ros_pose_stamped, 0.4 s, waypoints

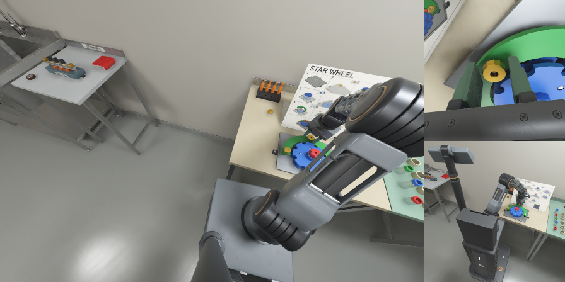R 448 -202 65, 0 0 -100, -68 -74 0, 37. Base. Head 12 60. Camera 5 180 638, 49 10 -87, 21 -98 0
pose: {position: {x: 0.4476, y: -0.2022, z: 0.0647}, orientation: {x: -0.932, y: 0.363, z: -0.001, w: 0.000}}
gripper: {position: 0.0370}
base: {forward: 0.0000, left: 0.0000, turn_left: 0.000}
head: {pan: 0.210, tilt: 1.049}

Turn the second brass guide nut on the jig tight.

pose: {position: {x: 0.4475, y: -0.2023, z: 0.0637}, orientation: {x: -0.994, y: -0.113, z: -0.001, w: 0.001}}
base: {forward: 0.0001, left: 0.0000, turn_left: 0.001}
